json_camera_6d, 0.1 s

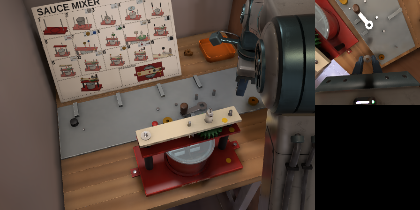R 226 -48 778, 4 63 78, 25 -76 60, 23. Camera 1599, -4 -64 -77
{"arm": {"position": [0.226, -0.048, 0.778], "rotation": [-0.969, -0.169, 0.182, 0.246, -0.758, 0.605], "gripper": 0.023}}

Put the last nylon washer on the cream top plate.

{"arm": {"position": [0.208, -0.043, 0.728], "rotation": [-0.969, -0.168, 0.182, 0.245, -0.755, 0.609], "gripper": 0.021}}
